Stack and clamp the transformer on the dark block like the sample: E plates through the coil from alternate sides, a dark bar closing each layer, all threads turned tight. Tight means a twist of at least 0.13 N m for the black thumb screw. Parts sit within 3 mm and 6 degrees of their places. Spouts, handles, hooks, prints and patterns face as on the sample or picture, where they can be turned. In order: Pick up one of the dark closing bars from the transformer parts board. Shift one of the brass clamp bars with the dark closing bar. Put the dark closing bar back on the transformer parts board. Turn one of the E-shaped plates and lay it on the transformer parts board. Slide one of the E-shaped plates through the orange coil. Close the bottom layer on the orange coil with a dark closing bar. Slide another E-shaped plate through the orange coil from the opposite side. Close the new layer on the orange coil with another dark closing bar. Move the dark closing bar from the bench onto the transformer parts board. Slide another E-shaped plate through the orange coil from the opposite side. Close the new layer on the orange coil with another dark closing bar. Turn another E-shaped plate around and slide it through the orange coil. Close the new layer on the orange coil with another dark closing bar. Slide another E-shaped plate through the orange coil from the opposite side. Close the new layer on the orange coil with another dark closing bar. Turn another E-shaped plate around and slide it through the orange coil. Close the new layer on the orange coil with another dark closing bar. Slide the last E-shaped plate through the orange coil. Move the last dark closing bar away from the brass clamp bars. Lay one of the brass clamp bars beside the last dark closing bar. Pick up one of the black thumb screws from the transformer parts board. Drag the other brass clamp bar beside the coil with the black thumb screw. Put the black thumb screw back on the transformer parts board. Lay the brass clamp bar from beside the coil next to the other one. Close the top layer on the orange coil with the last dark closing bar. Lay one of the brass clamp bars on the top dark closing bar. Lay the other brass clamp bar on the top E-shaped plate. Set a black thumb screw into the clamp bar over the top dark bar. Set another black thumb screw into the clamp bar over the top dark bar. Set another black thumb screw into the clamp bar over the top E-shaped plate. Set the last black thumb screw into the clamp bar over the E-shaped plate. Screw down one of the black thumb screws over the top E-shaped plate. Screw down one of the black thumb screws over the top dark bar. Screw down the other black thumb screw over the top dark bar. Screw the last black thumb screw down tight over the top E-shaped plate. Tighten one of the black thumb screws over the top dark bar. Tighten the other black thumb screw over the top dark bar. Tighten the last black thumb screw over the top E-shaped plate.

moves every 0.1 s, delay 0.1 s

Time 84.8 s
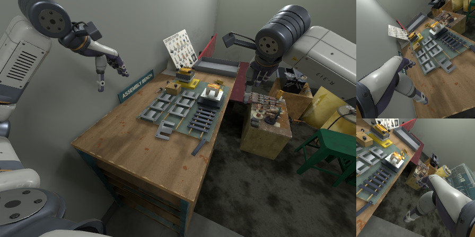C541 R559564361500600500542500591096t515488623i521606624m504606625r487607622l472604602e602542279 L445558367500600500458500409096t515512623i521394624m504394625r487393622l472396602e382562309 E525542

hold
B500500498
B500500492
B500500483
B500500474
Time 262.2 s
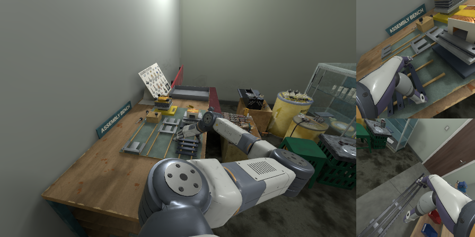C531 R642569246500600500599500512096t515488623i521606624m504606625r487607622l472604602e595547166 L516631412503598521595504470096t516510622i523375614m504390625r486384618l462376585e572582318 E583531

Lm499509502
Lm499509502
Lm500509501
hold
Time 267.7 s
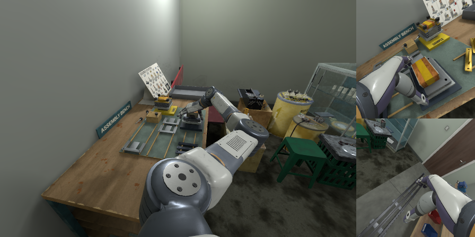C531 R642569246500600500599500512096t515488623i521606624m504606625r487607622l472604602e595547166 L522615447500597523595507470096t516515622i523375614m504385625r487387619l462377585e556574345 E583531

L495487498r500500499
L486486497l503507506
L476488496499501500500
L468491495e499491503
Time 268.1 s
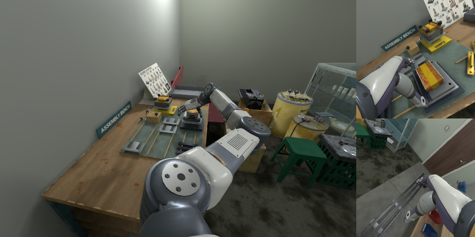C531 R642569246500600500599500512096t515488623i521606624m504606625r487607622l472604602e595547166 L518610446500597523595507470096t515518620i521389622m504388622r487388618l471388597e556572345 E583531

L460494493498502500500e497492505
L456498492498502501500e495494506
L455509492498502501500e493500506
L458519493e491504507
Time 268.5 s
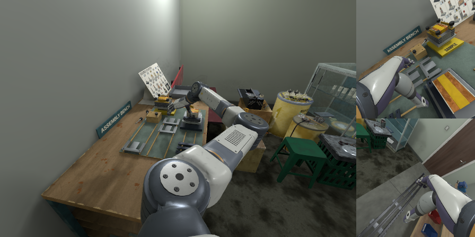C531 R642569246500600500599500512096t515488623i521606624m504606625r487607622l472604602e595547167 L502608443501598520594506467096t515518620i521390622m504388622r487388618l472390599e555569347 E583531

L464528494499501501500e490510507
L474530496499502501500e491510506
L481529497
L486524497499501500500
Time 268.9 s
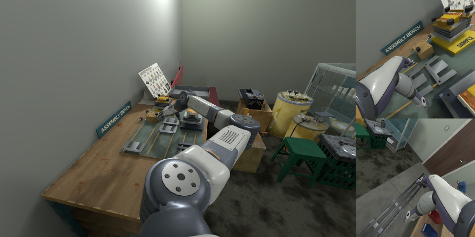C531 R642569246500600500599500512096t515488623i521606624m504606625r487607622l472604602e595547166 L488620441500598518593506465096t515518620i521390622m504388622r487388618l472390599e551572349 E583531

L492517498
L496512499
L499507500
L500503500
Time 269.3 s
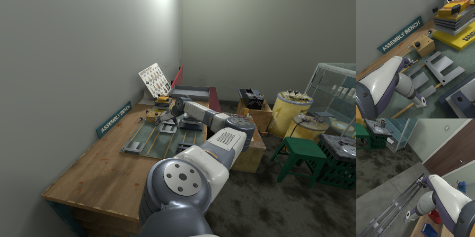C531 R642569246500600500599500512096t515488623i521606624m504606625r487607622l472604602e595547166 L485626440501598518593506464096t515518620i521390622m504388622r487388618l472390599e549575350 E583531

L500501500
hold
hold
L500504500
L500507500
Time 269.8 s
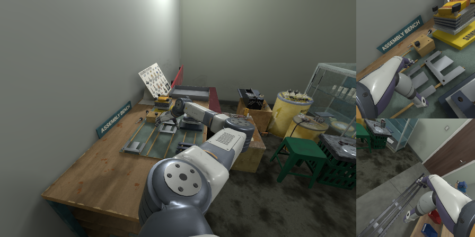C531 R642569246500600500599500512096t515488623i521606624m504606625r487607622l472604602e595547166 L485627440501598518593506464096t515518620i521390622m504388622r487388618l472390599e549575350 E583531

L500509500
L500509500
L497506501
L495503501
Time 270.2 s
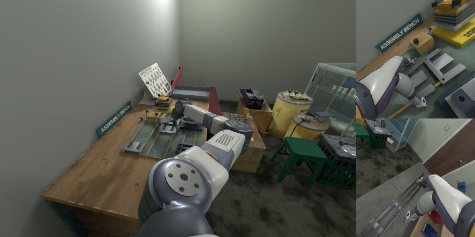C531 R642569246500600500599500512096t515488623i521606624m504606625r487607622l472604602e595547166 L484631440501598518593506464096t515518620i521390622m504388622r487388618l472390599e548577350 E583531

L496501501
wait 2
L500500500
Li500499499m500504502r500505502
Li500499499m500507502r499507502
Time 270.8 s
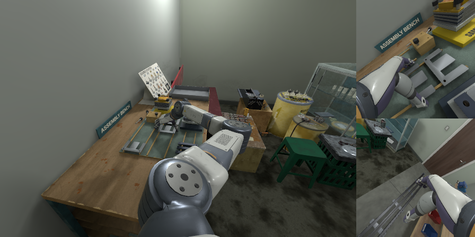C531 R642569246500600500599500512096t515488623i521606624m504606625r487607622l472604602e595547166 L483631440501598518593506464096t515518620i521390622m504388622r487388618l472390599e547577351 E583531

Li500498498m500507501r499507502
Lm500507501r500507502
Lm500507501r500507502
Lm500507501r500507501
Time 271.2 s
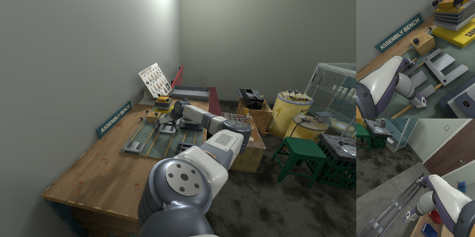C531 R642569246500600500599500512096t515488623i521606624m504606625r487607622l472604602e595547166 L483631440501598518593506464096t515518620i521392623m504395623r487395621l472390599e547577351 E583531

Lm499507501r500507501
Lm499507500r501507501
Lm499507500r501507501
Lm500507500r501507501
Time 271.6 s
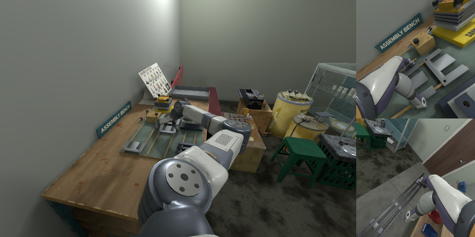C531 R642569246500600500599500512096t515488623i521606624m504606625r487607622l472604602e595547166 L483631440501598518593506464096t516520619i521392623m503400624r487403622l472390599e547577351 E583531

Lm500507500r501507501
Lm501507500r501507500
hold
L500499500
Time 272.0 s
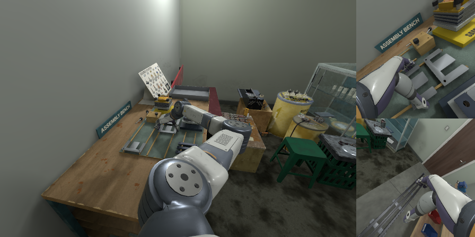C531 R642569246500600500599500512096t515488623i521606624m504606625r487607622l472604602e595547166 L483631440500598518593506464096t517522619i521392623m503403624r487406623l472390599e548577351 E583531

L501493500
L503485500
L508476499
L513469499e509486497
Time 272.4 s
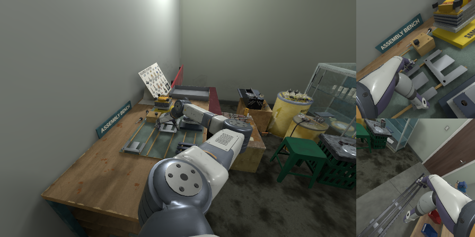C531 R642569246500600500599500512096t515488623i521606624m504606625r487607622l472604602e595547166 L484629440501598517593506464096t517522618i521392623m504404624r487407623l472390599e548576351 E583531

L520463499e512482495
L526460499e514483492
L536470498e516489488
L544482497e517496485
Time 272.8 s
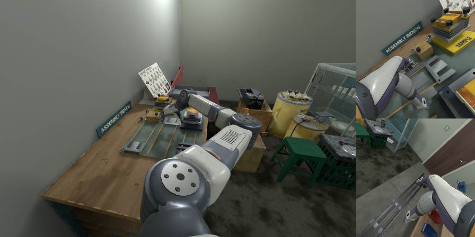C531 R642569246500600500599500512096t515488623i521606624m504606625r487607622l472604602e595547166 L492614440501598518593506464096t517522618i521392623m504404624r487407623l472390599e553570348 E583531

L546493498500499500500e515501485
L543498499e511503489
L536501499e509502490
L528502500
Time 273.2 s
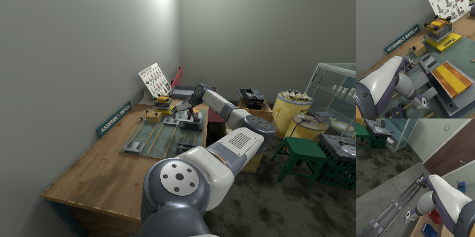C531 R642569246500600500599500512096t515488623i521606624m504606625r487607622l472604602e595547166 L510610439500598518594506465096t517522618i521392623m504404624r487407623l472390599e559570342 E583531

L516504501
L508507502
L503506502
L501503502
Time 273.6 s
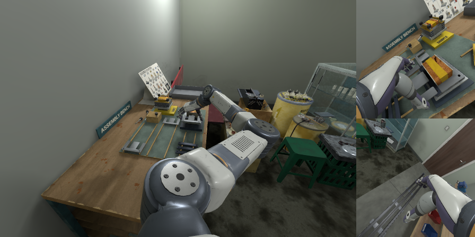C531 R642569246500600500599500512096t515488623i521606624m504606625r487607622l472604602e595547166 L518612439500598518594506465096t517522618i521392623m504404624r487407623l472390599e560571341 E583531

hold
hold
hold
hold
L499500502499501500500
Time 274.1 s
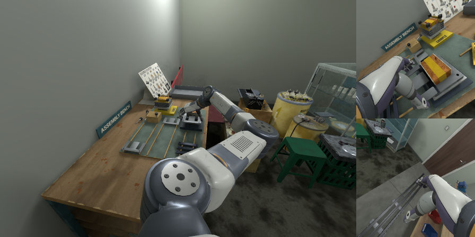C531 R642569246500600500599500512096t515488623i521606624m504606625r487607622l472604602e595547166 L518613440500598518594506465096t517522618i521392623m504404624r487407622l472390599e560572341 E583531

L499501504499502500500
L499501506500502500500
L500500507
L502499509
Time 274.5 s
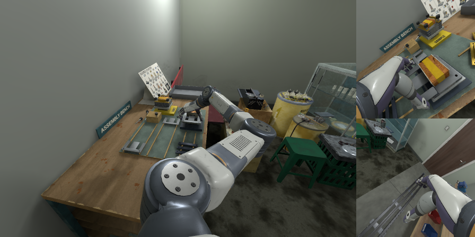C531 R642569246500600500599500512096t515488623i521606624m504606625r487607622l472604602e595547166 L518613442501598517593506463096t517522618i521392623m504404624r487407623l472390599e559572342 E583531

L503499513
L503499516
L503499517
L503499517
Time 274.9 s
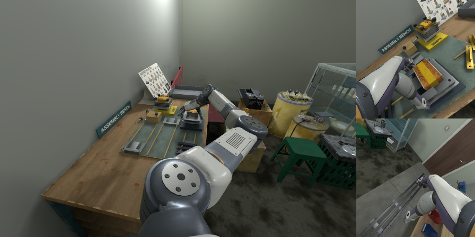C531 R642569246500600500599500512096t515488623i521606624m504606625r487607622l472604602e595547166 L519613447500599517593506463096t517522618i521392623m504404624r487407622l472390599e555572346 E583531

L503499516
L502500513
L502501509
L501501505
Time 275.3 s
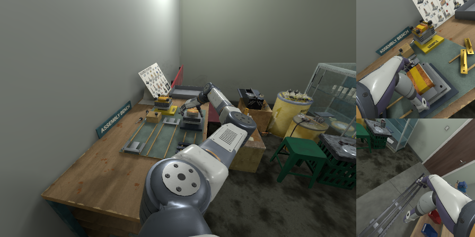C531 R642569246500600500599500512096t515488623i521606624m504606625r487607622l472604602e595547166 L521614454501599517593506463096t517522618i521392623m504404624r487407622l472390599e549571352 E583531

L501501502
hold
L500499500
L500499500
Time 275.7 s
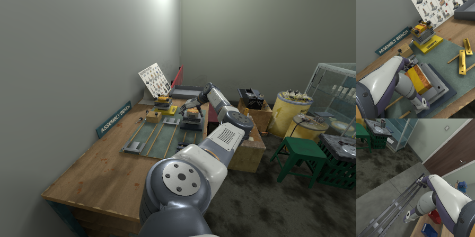C531 R642569246500600500599500512096t515488623i521606624m504606625r487607622l472604602e595547166 L521614455501598517593506463096t517522618i521392623m504404624r487407622l472390599e547571353 E583531

hold
hold
hold
L501499500
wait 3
Lt500499500i500499500m500493499r500494500
Lt500499500r501493499
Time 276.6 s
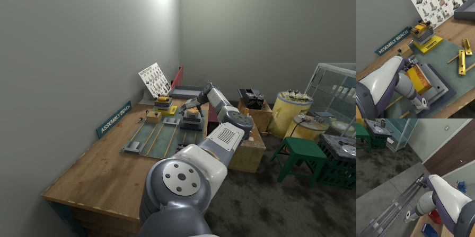C531 R642569246500600500599500512096t515488623i521606624m504606625r487607622l472604602e595547166 L521614455501598517593506463096t517522618i521391623m504404624r487407622l472390599e547571353 E583531

Lt499500500m500493499r501493499
Lt500500501m500495500r500495499
L500501500i500501500m500498500r500498500
Lm500499501r499500501
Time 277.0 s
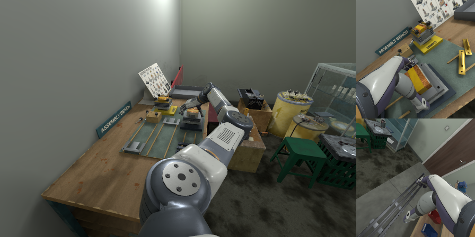C531 R642569246500600500599500512096t515488623i521606624m504606625r487607622l472604602e595547167 L521614455501598517593506463096t517523618i521391623m504396623r488399622l472390599e547571353 E583531

Lm500499501r500500501
Lt500499500
Lr500498500
Lr500498500
Lr500498500
Lr500498500
L500499500t498495501i500497498m500494498r500491496
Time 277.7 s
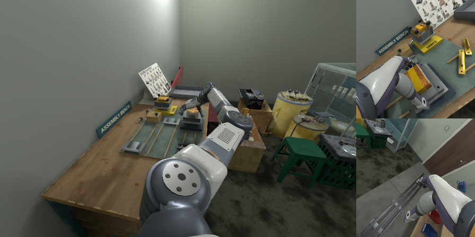C531 R642569246500600500599500512096t515488623i521606624m504606625r487607622l472604602e595547166 L521614455501598517593506463096t517522619i521392623m504394624r488396622l472390599e547571353 E583531

L502496500t497494502r500491496
L503492498i500497498
L501489492t498496501e512493491
L498490484501499500500
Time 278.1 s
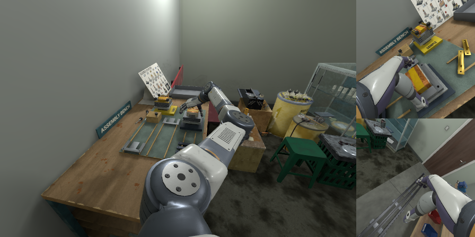C531 R642569246500600500599500512096t515488623i521606624m504606625r487607622l472604602e595547166 L522612454501598517593506463096t515517620i521389621m504388623r488387619l472390599e547570353 E583531

L497493475502499499500t500501499
L495497468503499499500t501502499
L494500460503498500500
L492500456503498500500e531504463
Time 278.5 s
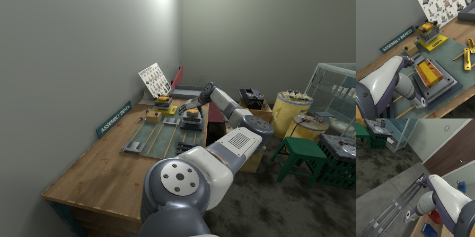C531 R642569246500600500599500512096t515488623i521606624m504606625r487607622l472604602e595547166 L520610443502598521593506465096t515517620i521388621m504388622r488387619l472390599e558570344 E583531

L491500451503498499500e530501460
L491502449503497499500e526502460
L491510451503497500500e521508461
L492520455503497500500
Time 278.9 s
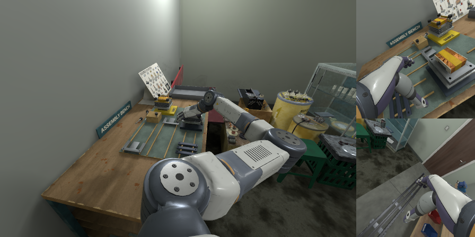C531 R642569246500600500599500512096t515488623i521606624m504606625r487607622l472604602e595547167 L517610423502597526595506468096t515518619i521388621m504388622r488387619l472390599e570571328 E583531

L493525462503498500500
L494526469502498500500
L495523477502498500500
L497520482
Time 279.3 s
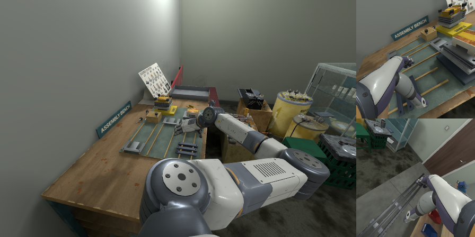C531 R642569246500600500599500512096t515488623i521606624m504606625r487607622l472604602e595547167 L514620408502595530595508471096t515518619i521388621m504388622r488387619l472390599e575577313 E583531

L498516489
L499511495
L500506499
L500503500
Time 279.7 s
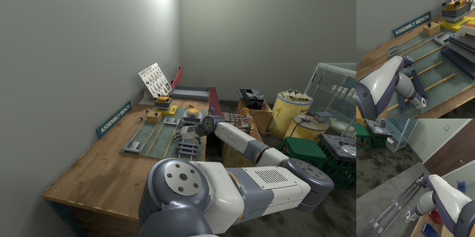C531 R642569246500600500599500512096t515488623i521606624m504606625r487607622l472604602e595547166 L513626404501595531596508472096t515518619i521388621m504388622r488387619l472390599e576582308 E583531

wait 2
L500500500
hold
L501501500
L501504499501500499500
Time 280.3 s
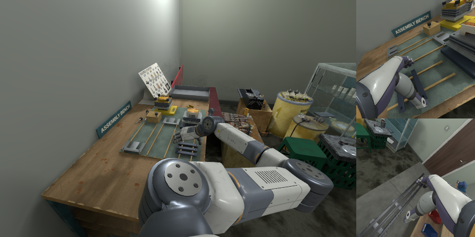C531 R642569246500600500599500512096t515488623i521606624m504606625r487607622l472604602e595547166 L513627404501595531596508472096t515518619i521388621m504388622r488387619l472390599e576582308 E583531

L500508499
L500509499
L500509500e500500500
L499506501e500499501
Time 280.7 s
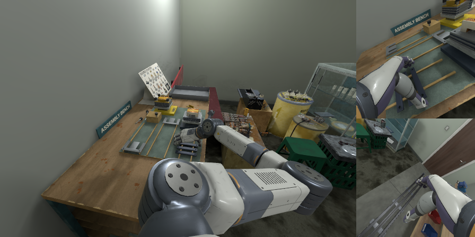C531 R642569246500600500599500512096t515488623i521606624m504606625r487607622l472604602e595547166 L513630404502595532596507472096t515518619i521388621m504388622r488387619l472390599e575583308 E583531

L497503501
hold
hold
hold
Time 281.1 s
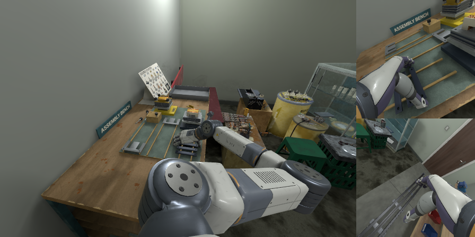C531 R642569246500600500599500512096t515488623i521606624m504606625r487607622l472604602e595547166 L513631404502595531596507472096t515518619i521388621m504388622r488387619l472390599e575583308 E583531

Lm500509501
hold
Lm500509501
Lm500509501
Lm500509500
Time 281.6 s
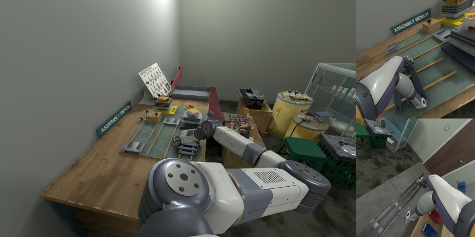C531 R642569246500600500599500512096t515488623i521606624m504606625r487607622l472604602e595547166 L513631404502595532596507472096t515518619i521388621m504397623r488387619l472390599e575583308 E583531

Lm500509500
Lm500509500
Lm500509500
Lm501509500
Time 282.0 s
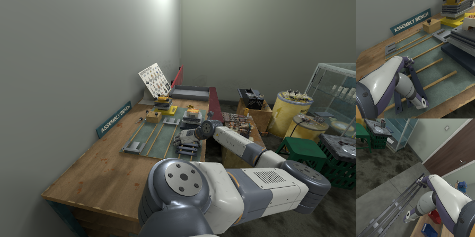C531 R642569246500600500599500512096t515488623i521606624m504606625r487607622l472604602e595547166 L513631404502595532596507472096t516520619i521388621m503401623r488387619l472390599e575583308 E583531

Lt499498501m501508500
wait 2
L500492500
L500484500
L499474500
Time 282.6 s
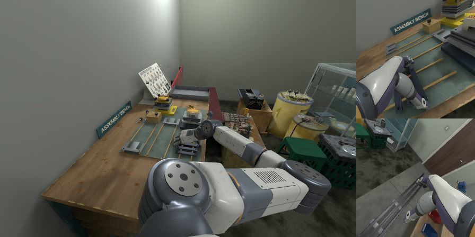C531 R642569246500600500599500512096t515488623i521606624m504606625r487607622l472604602e595547166 L513630404502595531596507472096t516521619i521388621m504402623r488387619l472390599e575583308 E583531

L500466499
L500458500
L500451500
L500448503
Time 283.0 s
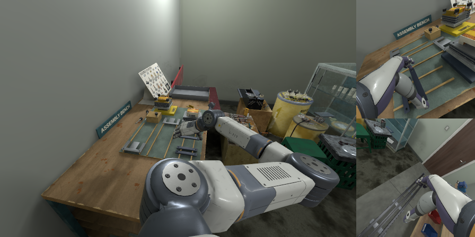C531 R642569246500600500599500512096t515488623i521606624m504606625r487607622l472604602e595547166 L513616404502595532596507472096t516521619i521388621m504402623r488387619l472390599e577576309 E583531

L501447508e501470511
L504453519e496472520
L506462532e492480526
L508478544e487488533
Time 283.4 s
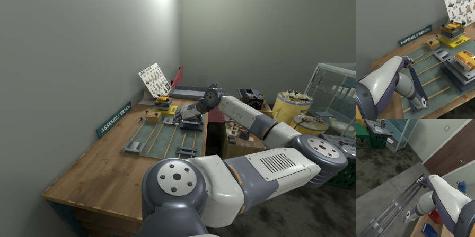C531 R642569246500600500599500512096t515488623i521606624m504606625r487607622l472604602e595547167 L513595408502595532596507472096t516521619i521388621m504402623r488387619l472390599e577565314 E583531

L509492551
L510498555
L510499555
L510500554e471497541
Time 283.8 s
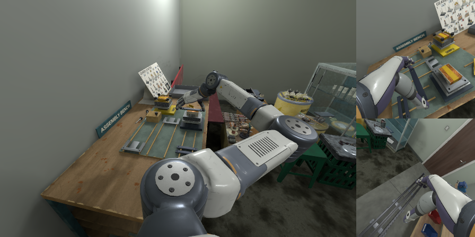C531 R642568246500600500599500512096t515488623i521606624m504606625r487607622l472604602e595546166 L517588428502595531596507472096t516521619i521388621m504402623r488387619l472390599e570561329 E583531

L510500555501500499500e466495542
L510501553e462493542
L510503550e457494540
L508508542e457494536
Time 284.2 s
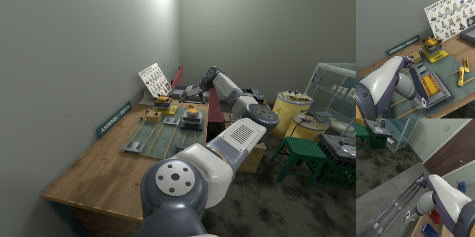C531 R642569246500600500599500512096t515488623i521606624m504606625r487607622l472604602e595547166 L521589450502595531596507472096t516521619i521388621m504402623r488387619l472390599e556560347 E583531

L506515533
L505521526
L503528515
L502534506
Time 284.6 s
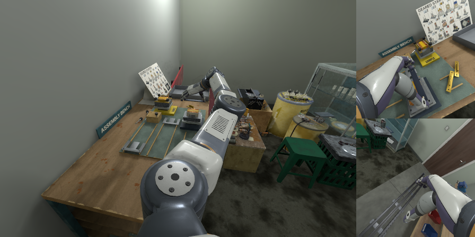C531 R642569246500600500599500512096t515488623i521606624m504606625r487607622l472604602e595547166 L524595465502595531596507472096t516521619i521388621m504402623r488387619l472390599e538559360 E583531

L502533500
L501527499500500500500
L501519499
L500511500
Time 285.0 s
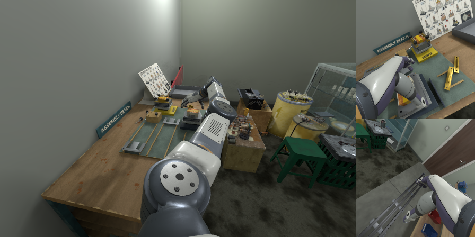C531 R642569246500600500599500512096t515488623i521606624m504606625r487607622l472604602e595547166 L524608466502595532596507472096t515518620i521388621m504409623r488387619l472390599e534565361 E583531

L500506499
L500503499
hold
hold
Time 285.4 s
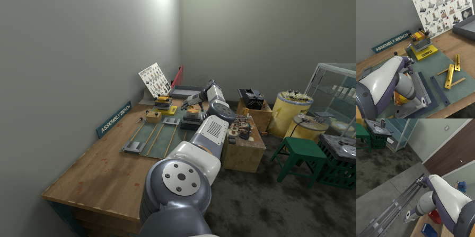C531 R642569246500600500599500512096t515488623i521606624m504606625r487607622l472604602e595547166 L524611466502595532596507472096t515518620i521388621m504409623r488387619l472390599e534567361 E583531

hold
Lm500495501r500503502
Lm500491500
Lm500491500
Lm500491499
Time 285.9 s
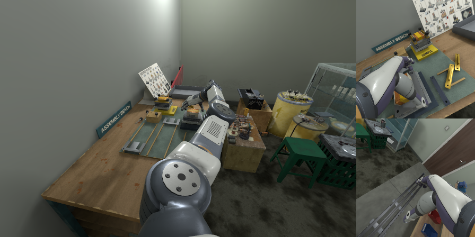C531 R642569246500600500599500512096t515488623i521606624m504606625r487607622l472604602e595547166 L524611466502595532596507472096t515518620i521388621m504405624r488389620l472390599e534567361 E583531

Lm500494500
Lm500495500
hold
Lm500497501
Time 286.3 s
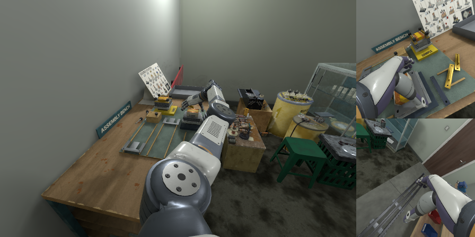C531 R642569246500600500599500512096t515488623i521606624m504606625r487607622l472604602e595547166 L524611466502595532596507472096t515518620i521388621m504395624r488390620l472390599e534567361 E583531

hold
Lm500497501
Lm500497500
Lm500496500
hold
L502499500
L504497499
L503491499
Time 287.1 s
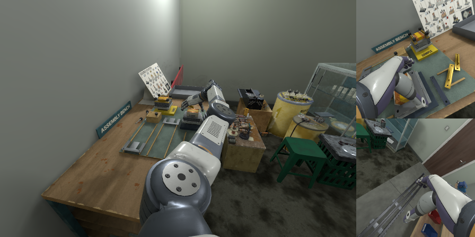C531 R642569246500600500599500512096t515488623i521606624m504606625r487607622l472604602e595547166 L525611466502595532596507472096t515518620i521388621m504389625r488390620l472390599e534567361 E583531

L501484500
L500479500
L500478500
L500486500
